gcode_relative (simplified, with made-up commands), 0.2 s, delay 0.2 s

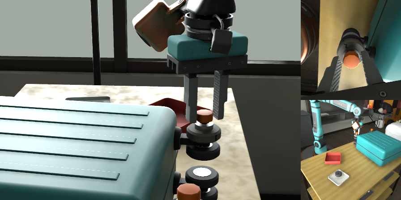R 598 141 173, 0 0 -100, 96 28 0, 35. Camera 717 856 463, -4 -94 -35, -100 5 0

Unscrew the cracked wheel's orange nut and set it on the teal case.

G91 G1 X-0.7 Y-0.5 Z0.0 A0.2 B-0.4 C-2.7 S34.7
